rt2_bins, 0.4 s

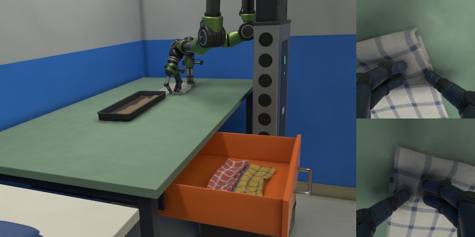R 427 -194 817, -1 3 -100, -45 89 3, 16, tips 0 -16 143, 12 17 145, -12 17 144. L 398 70 817, 0 -3 -100, 25 97 -3, 26, tips 0 21 143, 12 -20 145, -12 -23 145. Base. Camera -527 1688 1204, 47 -84 -28, -88 -47 -5

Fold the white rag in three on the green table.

0 129 128 131 128 128 128 204 128 124 129 128 132 129 128 131 129 129 128 131 128 128 128 194 128 131 130 128 126 130 128 127 129 128 128 128
